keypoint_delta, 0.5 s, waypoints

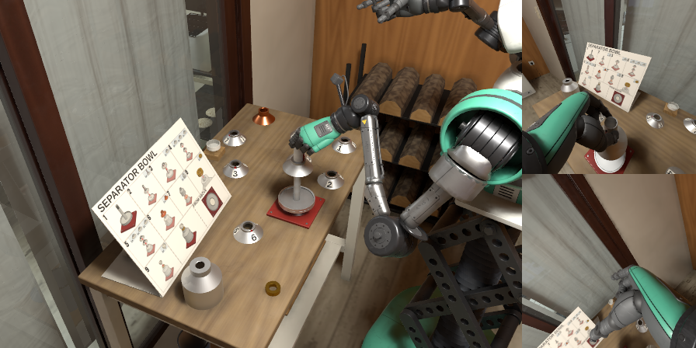R 288 503 1305, -89 33 -31, -31 5 95, 72, tips 15 -12 123, 15 105 124, 6 44 75, -10 40 66, -21 39 60. L 95 797 1118, -31 81 50, 86 1 52, 13, tips 15 -28 124, 16 -66 125, 6 -45 63, -10 -43 56, -22 -42 50. Base. Camera 1846, -1 63 78, 100 2 0

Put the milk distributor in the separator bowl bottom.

R501501499499499505501498496t500500500i500500500m500499500r500499500l501500500 L500512499489500495511500509t501493498i501506498m500500500r500500500l500500500
